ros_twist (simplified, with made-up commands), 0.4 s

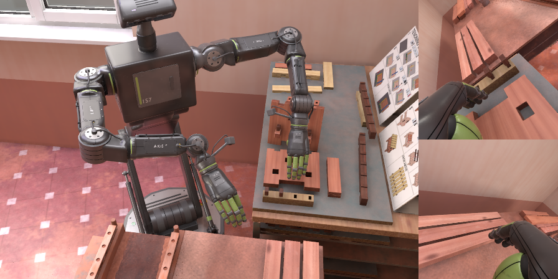R 578 78 955, 19 15 -97, 97 12 21, 96, tips 15 -12 123, 21 106 124, 4 106 125, -13 107 122, -28 104 102. L 400 389 865, -1 0 -100, -86 51 1, 96, tips 15 12 123, 21 -106 124, 4 -106 125, -13 -107 122, -28 -104 102. Base. Camera 1369 -255 1972, -72 25 -65, 36 93 -4

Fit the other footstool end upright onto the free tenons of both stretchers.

right_twist: {linear: {x: 0.000, y: 0.000, z: 0.000}, angular: {x: 0.00, y: 0.00, z: 0.00}}
right_gripper: {position: 0.096}
right_thumb: {thumb_x: 0.000, thumb_y: 0.000, thumb_z: 0.000}
right_index: {index_x: 0.000, index_y: 0.000, index_z: 0.000}
right_middle: {middle_x: 0.000, middle_y: 0.000, middle_z: 0.000}
right_ring: {ring_x: 0.000, ring_y: 0.000, ring_z: 0.000}
right_little: {little_x: 0.000, little_y: 0.000, little_z: 0.000}
left_twist: {linear: {x: -0.001, y: 0.000, z: -0.004}, angular: {x: 0.00, y: 0.00, z: 0.00}}
left_gripper: {position: 0.096}
left_thumb: {thumb_x: 0.000, thumb_y: 0.000, thumb_z: 0.000}
left_index: {index_x: 0.000, index_y: 0.000, index_z: 0.000}
left_middle: {middle_x: 0.000, middle_y: 0.000, middle_z: 0.000}
left_ring: {ring_x: 0.000, ring_y: 0.000, ring_z: 0.000}
left_little: {little_x: 0.000, little_y: 0.000, little_z: 0.000}
cmd_vel: {linear: {x: 0.000, y: 0.000}, angular: {z: 0.000}}
